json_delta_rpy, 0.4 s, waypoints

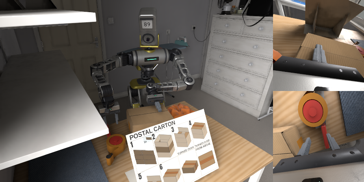R 556 -370 878, 1 4 -100, 10 -99 -4, 54. L 490 -53 880, 95 4 -32, 5 -100 4, 0. Base. Camera 1409 -388 1495, -88 18 -44, 21 98 -2

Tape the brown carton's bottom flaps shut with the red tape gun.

{"right": {"position": {"x": 4.2, "y": -22.6, "z": -6.5}, "rotation": {"roll": -2.3, "pitch": 0.9, "yaw": 0.7}}, "left": {"position": {"x": -0.1, "y": 0.5, "z": -3.2}, "rotation": {"roll": 0.1, "pitch": 0.5, "yaw": 0.0}}}
